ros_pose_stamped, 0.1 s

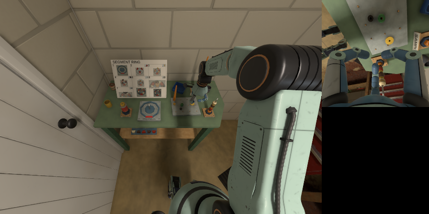R 538 73 138, 0 0 -100, 79 -61 1, 31, tips 0 -23 132, 21 11 132, -20 12 133. Base. Camera 43 223 713, 57 10 -82, 18 -98 0
pose: {position: {x: 0.5379, y: 0.0729, z: 0.1378}, orientation: {x: 0.897, y: 0.443, z: 0.001, w: 0.002}}
gripper: {position: 0.0308}
thumb: {thumb_x: 0.0000, thumb_y: -0.0234, thumb_z: 0.1322}
index: {index_x: 0.0205, index_y: 0.0114, index_z: 0.1322}
middle: {middle_x: -0.0202, middle_y: 0.0118, middle_z: 0.1327}
base: {forward: 0.0000, left: 0.0000, turn_left: 0.000}

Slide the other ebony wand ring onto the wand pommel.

pose: {position: {x: 0.5361, y: 0.1002, z: 0.1151}, orientation: {x: 0.859, y: 0.512, z: 0.005, w: -0.002}}
gripper: {position: 0.0307}
thumb: {thumb_x: 0.0000, thumb_y: -0.0227, thumb_z: 0.1322}
index: {index_x: 0.0200, index_y: 0.0107, index_z: 0.1320}
middle: {middle_x: -0.0204, middle_y: 0.0120, middle_z: 0.1328}
